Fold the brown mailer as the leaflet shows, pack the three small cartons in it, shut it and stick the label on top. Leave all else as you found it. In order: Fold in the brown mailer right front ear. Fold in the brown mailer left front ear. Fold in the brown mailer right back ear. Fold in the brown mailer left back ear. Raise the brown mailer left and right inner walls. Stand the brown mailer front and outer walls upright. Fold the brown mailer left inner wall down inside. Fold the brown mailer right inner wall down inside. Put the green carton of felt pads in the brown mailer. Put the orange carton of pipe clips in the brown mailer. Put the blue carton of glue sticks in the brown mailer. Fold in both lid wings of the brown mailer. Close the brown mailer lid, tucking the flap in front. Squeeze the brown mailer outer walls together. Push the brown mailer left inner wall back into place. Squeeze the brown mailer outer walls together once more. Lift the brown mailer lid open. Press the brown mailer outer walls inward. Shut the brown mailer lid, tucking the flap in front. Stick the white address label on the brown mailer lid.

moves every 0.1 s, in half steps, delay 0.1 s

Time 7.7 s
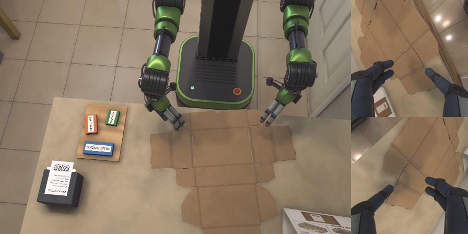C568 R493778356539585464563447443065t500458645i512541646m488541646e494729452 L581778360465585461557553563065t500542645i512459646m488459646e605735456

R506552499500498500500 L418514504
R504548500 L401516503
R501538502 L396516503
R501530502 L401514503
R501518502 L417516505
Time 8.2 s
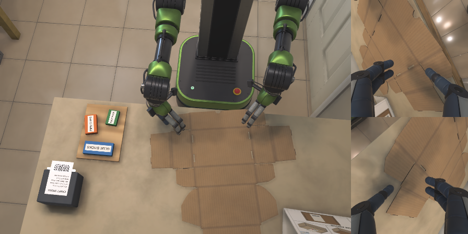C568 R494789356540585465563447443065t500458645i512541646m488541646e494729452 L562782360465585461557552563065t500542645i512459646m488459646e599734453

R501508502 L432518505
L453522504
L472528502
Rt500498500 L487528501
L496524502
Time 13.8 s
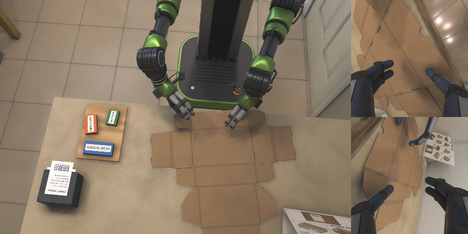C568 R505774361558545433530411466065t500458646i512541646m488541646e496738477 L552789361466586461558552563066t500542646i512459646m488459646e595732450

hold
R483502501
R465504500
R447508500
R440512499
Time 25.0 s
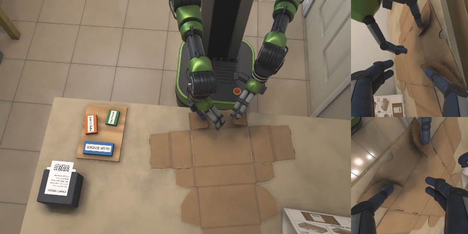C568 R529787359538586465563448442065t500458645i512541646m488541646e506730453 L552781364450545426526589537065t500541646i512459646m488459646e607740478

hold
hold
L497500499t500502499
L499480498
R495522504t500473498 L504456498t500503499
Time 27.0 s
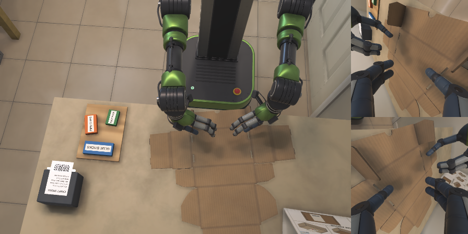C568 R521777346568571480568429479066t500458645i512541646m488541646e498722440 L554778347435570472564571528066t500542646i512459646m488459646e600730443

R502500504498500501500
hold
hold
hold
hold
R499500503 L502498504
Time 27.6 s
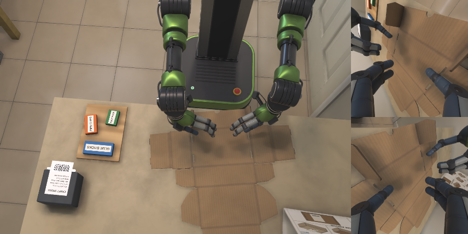C568 R521778346568571480568429480066t500458645i512541646m488541646e498722440 L555778347435571472565571528066t500542646i512459646m488459646e599730443

hold
L502498505
hold
hold
hold
R502516504 L500516504
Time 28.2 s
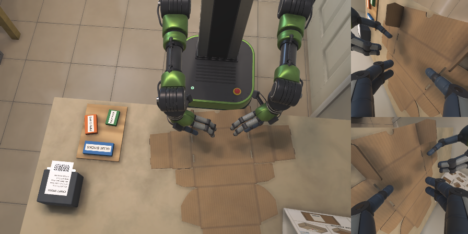C568 R521778346568571480568429480066t500458645i512541646m488541646e498722441 L555778348435571472565571528066t500542646i512459646m488459646e600730443

R501534506 L501534506
R500546509 L500546509
R500546513 L500546513
R500534520 L499534518
R499520527 L499520527
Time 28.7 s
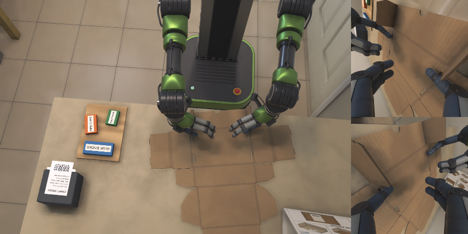C568 R521786348568571480568429480066t500458645i512541646m488541646e498723441 L555786350435571472565571528066t500542646i512459646m488459646e600731445

R503508536500502500500 L503508531499502498500
R506502543500504500500 L507502541499504498500
R512500556500506500500 L513498547500506500500
R516498570500508500500 L516498559500508500500
R519498579500510500500 L518498564500510500500
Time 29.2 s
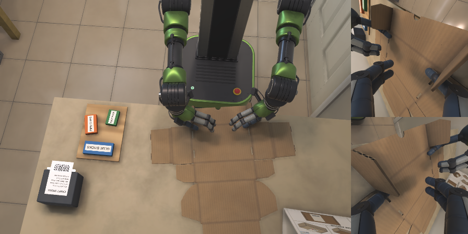C568 R522787357567571478567430478065t500458645i512541646m488541646e499729452 L556787358435571474566570526065t500542646i512459646m488459646e602734452

R520498583500512500500 L521500570500512500500
R521498585499512498500 L521500570500512500500
R520500583499510498500 L520500568501512502500
R519500575499508498500 L517498562501510502500
R516500565500508500500 L514498555500508500500
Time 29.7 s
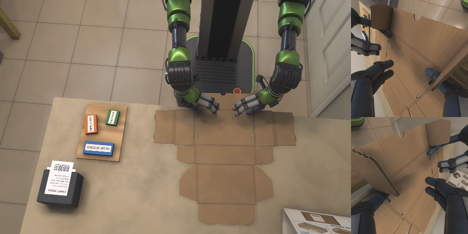C568 R526787372565571472565429473065t500458645i512541646m488541646e500736467 L560787370433571479568571521065t500542646i512459646m488459646e604737462

R513500553502506499500 L512498545500506500500
R510498542502506499500 L509498533500506500500
R501492517 L508494514
R492486493499504498500 L505488491
R479482468497506497500 L503484468501496497500
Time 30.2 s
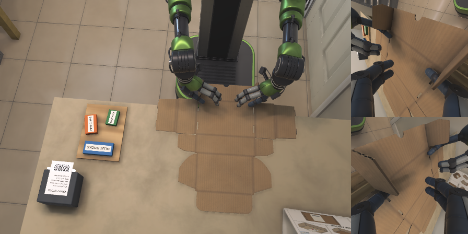C568 R528786380564571470564429470065t500458645i512541646m488541646e500739478 L562787377432571482568571519066t500542646i512459646m488459646e606739469

R465480452495512494500 L499482450502492495500
R446480434491522491500 L492482429503482492500
R430480424487532486500 L484480413506476489500
R419480414486538484500 L478480398507470486500
R416482411485540482500 L475482391508466483500
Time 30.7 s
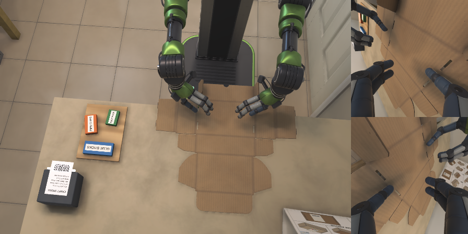C568 R517782366563564455553423465065t500458645i512541646m488541646e498737471 L561783362439575476569566529066t500542646i512459646m488459646e602735454

R415482409484542483500 L475488391508464483500
R416486413484542483500 L476494394508466483500
R428498423484540483500 L480506408507470486500
R440516435486534484500 L485514423506474489500
R456528452488528488500 L490520443504478489500
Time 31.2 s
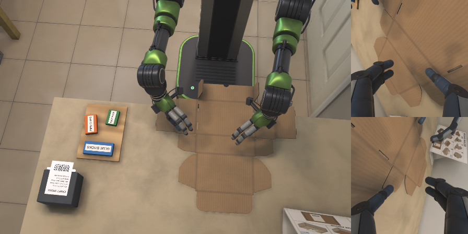C568 R500781347554550432532413462065t500458645i512541646m488541646e493734464 L556783340454583468567556549066t500542646i512459646m488459646e594723433

R469530466491522491500 L492518458503484492500
R483520481 L496512476
R492510493497508499500 L500504489
hold
hold
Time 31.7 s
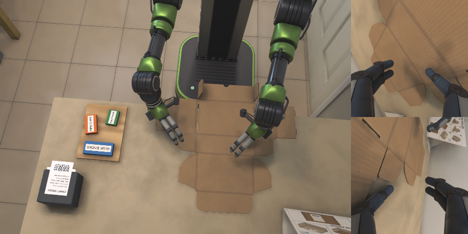C568 R496785342549545425525411462065t500458645i512541646m488541646e492733462 L555786334459585466565553554066t500542646i512459646m488459646e592717426

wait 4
L501498502
hold
hold
L502508499500498500500
R503500501 L500518496500496500500
R505508496 L500522496
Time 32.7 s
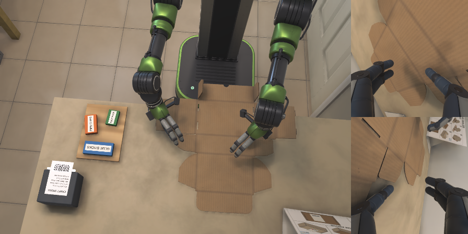C568 R496785342548545425525411462065t500458645i512541646m488541646e492733462 L555786334459585466565553554066t500542646i512459646m488459646e591717426

R508514490500498500500 L502522499
R513514490
R515508493
R514504498 L500510500
R513502499 Lt500504500
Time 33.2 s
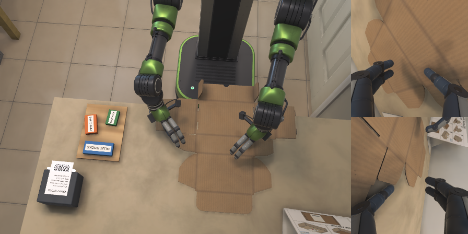C568 R497787341549545426525411463064t500460645i512541646m488541646e492732459 L555789333460585466565552556063t500539645i512459646m488459646e591715424

R511496500t500497500 Lt500505501
R511492500t500497501 Lt500506501
R511484500 Lt500506501
R512478501 Lt500506501
R513472500 Lt500506501
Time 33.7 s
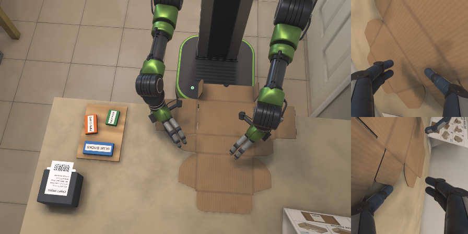C568 R498786341549546426526411462067t500456646i512541646m488541646e492732460 L555789333461586466565552556064t500540645i512459646m488459646e591714423

R516470501 Lt500507501
R522466501t500503500
R526464499
R530468499t500504500 L500510504t500507501
R526476499t500504500 Lt500507501
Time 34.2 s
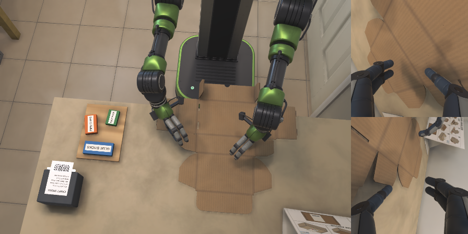C568 R500780341548546426527411462068t500455646i512541646m488541646e493733461 L555789333461586466565552556065t500541645i512459646m488459646e591714423

R504492500t500504500 Lt500507501
R478510501 Lt500507501
R465538500 Lt500508501
R465554500t500499500
R481552502t500498500
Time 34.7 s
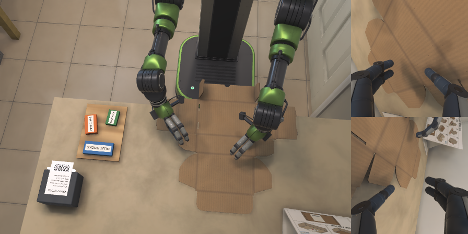C568 R499779341549546426526411462063t500460646i512541646m488541646e493733460 L555789333461585466565552556064t500541646i512459646m488459646e591714423

R501534502 Lt500509501
R512512501500500500500
R518498501
R515484500
R515474500 Lt500509500
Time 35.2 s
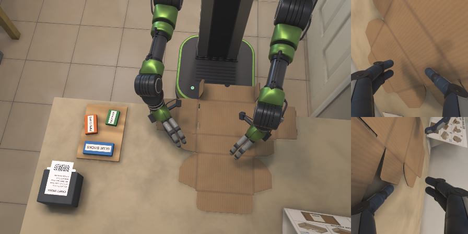C568 R498786341549545426525411462065t500458646i512541646m488541646e492732459 L555789333461585466565552556065t500541646i512459646m488459646e591714423

R515468500
R520468500 Lt500510500
R526468499
R532468499
R539470498
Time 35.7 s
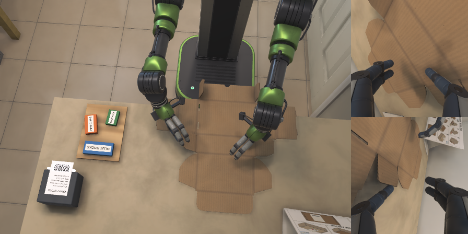C568 R501780341549545426525411462065t500458645i512541646m488541646e493733460 L555789333461585466565552556066t500542646i512459646m488459646e590714423

R543472498
R532480499
hold
hold
hold
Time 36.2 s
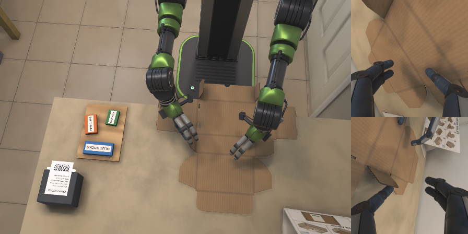C568 R508775340549545426525411462066t500458645i512541646m488541646e495733461 L555789333461585466565552556066t500542646i512459646m488459646e590714423

hold
R522494499
R543490498
R556492499500502500500
R558498498
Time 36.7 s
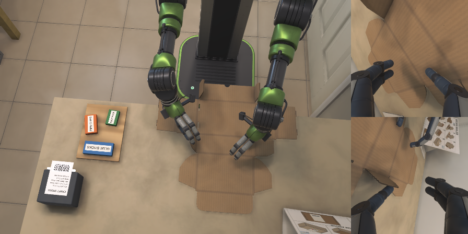C568 R511774340549545426525411462066t500458645i512541646m488541646e496733461 L555789333461585466565552556066t500542646i512459646m488459646e591714423

R558506498 Lt500510499
R558514498
R557526496
R554534498
R547544496
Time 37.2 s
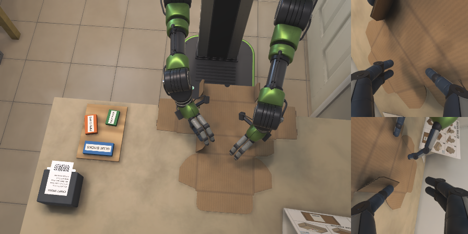C568 R523776339549545425525411462065t500458645i512541646m488541646e500733461 L555789333461585466565552556066t500542645i512459646m488459646e591714423

R537550499
R524538500 Lt500509501
R512522501
hold
R503500501503498501500 L502508505
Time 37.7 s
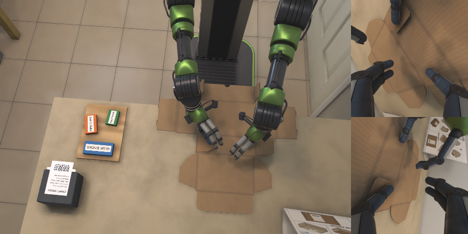C568 R530784338549545425525411462064t500459645i512541646m488541646e502733459 L555789333461585466565552556066t500542645i512459646m488459646e591714423

R509490496512496508500t500498500 L509494505496498506500
R516478491524494518500t500497500 L520478506492498510500
R523468487531492525500 L545466506483496516500
R525462487535490528500 L567462507478494523500
R525462488537490527500 L586468509471492528500t500495500
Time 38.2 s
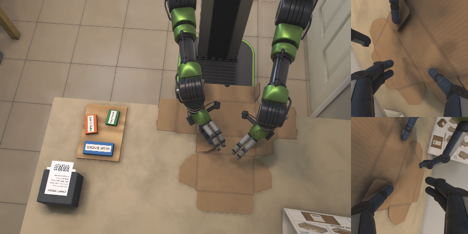C568 R532782337547556432533417454066t500458645i512541646m488541646e504730453 L558786333457582462562557554073t500550646i512459646m488459646e594719428

R524462489537490529500 L595478510468492532500t500492500
R522464490537490529500 L598488508468490532500
R520466491537490527500t500501500 L597492506468490532500
R515476493526494519500t500501500 L588500506471492528500
L578508506474492525500
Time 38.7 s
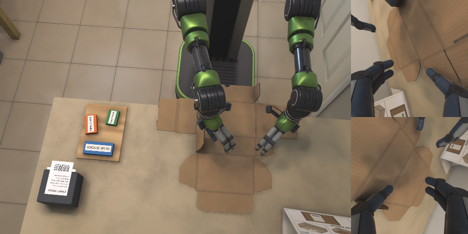C568 R537775335536582456553443437066t500457645i512541646m488541646e511715433 L578782333444559442542581542067t500543646i512459646m488459646e608732446

L560518506480494518500
L542524505486496513500
L521520503
hold
hold
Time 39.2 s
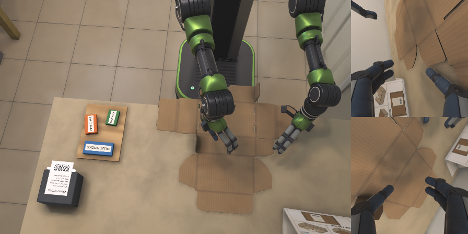C568 R537774335534585459555447435066t500458645i512541646m488541646e512713431 L588785333440546435531589534067t500543646i512459646m488459646e612734450

R499498503
hold
hold
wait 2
R497498503 L499496503
hold
